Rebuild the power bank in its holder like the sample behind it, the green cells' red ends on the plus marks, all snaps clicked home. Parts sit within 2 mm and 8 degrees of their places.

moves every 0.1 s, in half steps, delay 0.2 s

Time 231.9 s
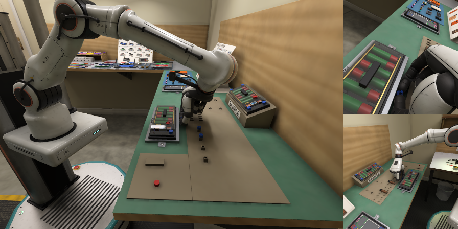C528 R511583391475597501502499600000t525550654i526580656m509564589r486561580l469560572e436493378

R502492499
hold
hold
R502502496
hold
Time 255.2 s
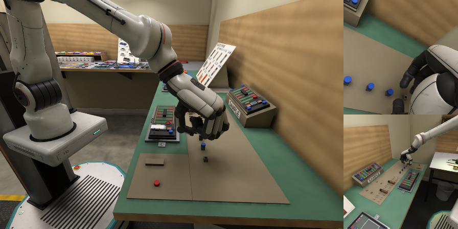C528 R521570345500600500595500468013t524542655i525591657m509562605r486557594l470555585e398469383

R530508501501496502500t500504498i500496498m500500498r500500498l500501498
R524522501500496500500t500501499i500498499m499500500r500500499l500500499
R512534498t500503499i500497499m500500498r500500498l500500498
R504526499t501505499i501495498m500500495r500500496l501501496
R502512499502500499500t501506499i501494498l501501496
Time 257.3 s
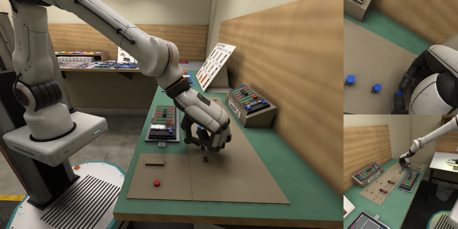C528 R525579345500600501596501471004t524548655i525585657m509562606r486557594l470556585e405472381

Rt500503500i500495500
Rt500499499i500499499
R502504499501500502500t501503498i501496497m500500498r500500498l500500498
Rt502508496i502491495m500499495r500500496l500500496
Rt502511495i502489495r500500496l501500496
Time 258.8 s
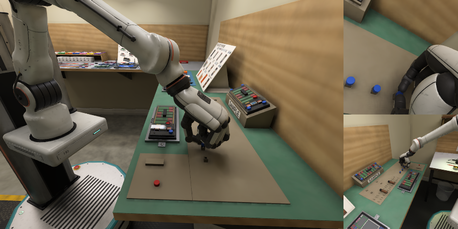C528 R525578345499600501596501470000t524551654i526580657m509562591r486558582l469559573e405472381

R500502497m500502498r500502498
R500494497
R500482497
R497464500
R487454503500498500500
R455466514500492500500
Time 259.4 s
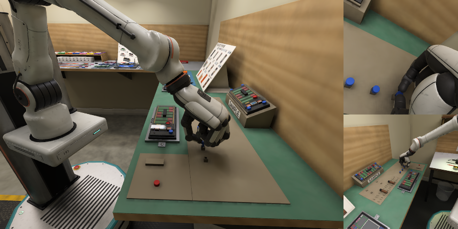C528 R525575345499600501596501470000t524551654i526580657m509564589r486560580l469559572e403471382

R420486525500488500500
R402500532501486502500
R399504535501486502500
R397510536501484502500
R402512532503484503500
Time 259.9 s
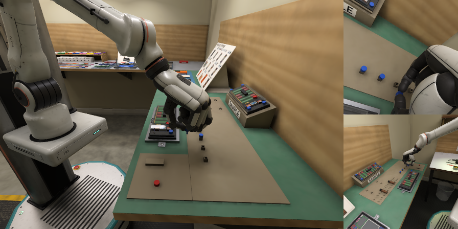C528 R507568352500600500598500479000t524551654i526580657m509564589r486560580l469559572e383465389

R424524524503488503500
R449532517503492503500
R472526507
hold
hold
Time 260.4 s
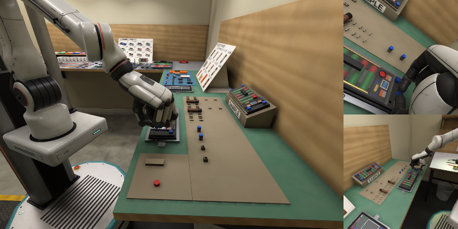C528 R487572359501600500599499489000t524551654i526580657m509564589r486560580l469559572e369465395

hold
R503508497
R503512497501500502500
R502512499
R500510497501500502500
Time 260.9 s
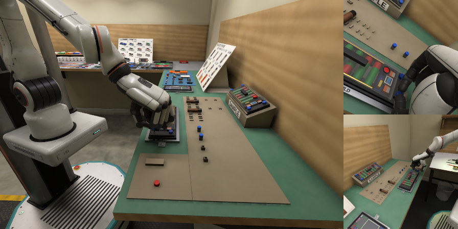C528 R486573359500600501599500489000t524551654i526580657m509564589r486560580l469559572e369465395

R500512497
R502514496
hold
R500508497
hold
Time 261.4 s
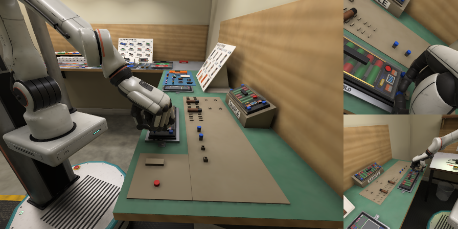C528 R486575360499600502599502489000t524551654i526579656m509564589r486560580l469559572e371465394

hold
Rt502517492i503483490m500500501r500501500
R500508497t503523488i505478486
R499514496t504524488
R497520497i505476485
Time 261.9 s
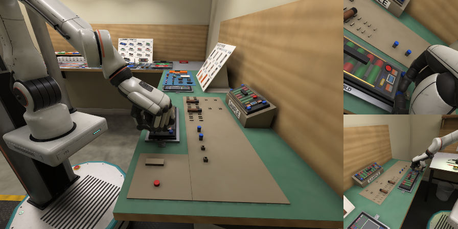C528 R486575360499600502599501489000t524551654i526579656m509564589r486561580l469559572e371465394

R497526497
R496530498
R496530498
R494536499
R494536499
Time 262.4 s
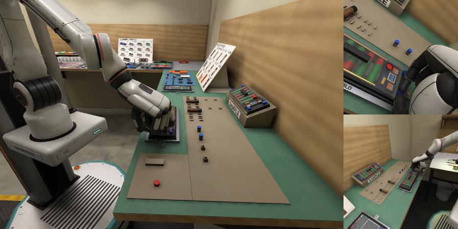C528 R486577359500600501599501489000t525551654i526579656m509564590r486561580l469559572e372465394

R494534499
R496526501
R497516500
R500510500
R500504500
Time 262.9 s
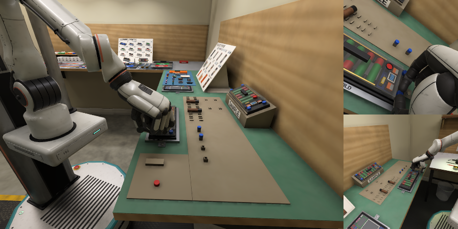C528 R486577359500600502599501489000t525551654i526579655m509564590r486561580l469559572e372465394

R500504500t503525487m500500499r499501499
hold
hold
Rt502513494i503487493
Rt501500500i500499500m500500501r501500500
Rt500499500i500501500
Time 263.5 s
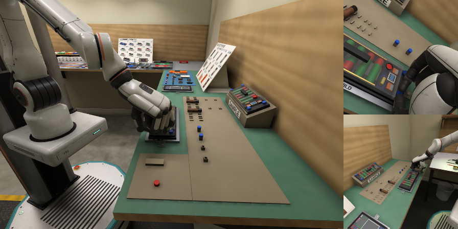C528 R486577359499600501599501489000t525551654i526579656m509564589r485561579l469559572e372465394

Rt500498500i499502500
Rt500498500i500502500
R500506497t500497500i499502500r499500500
Rt500492501i499509500m500499506r500497504l500498504
Rt500492501i498510500m500498510r500496505
Rt500496500i499510500m500498511r500498509l501497508
Rt500501500m500500504r500499506l501499505
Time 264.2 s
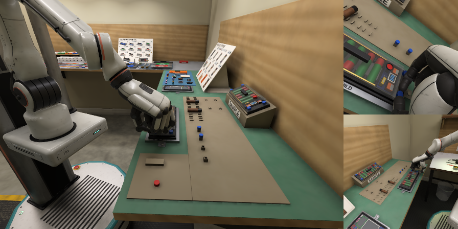C528 R486577360499600502599502490006t524546654i525583656m509564591r486560581l469559573e372465394

R505498496t500503500i499507502m500500503l500500504
R505486496m499500503r500500503l500500502
R512478495m499500503l500500502
R526478497498498501500i500497500m500500504r499500503l501500502
R551486496500496500500i500495500r499500503l501500502
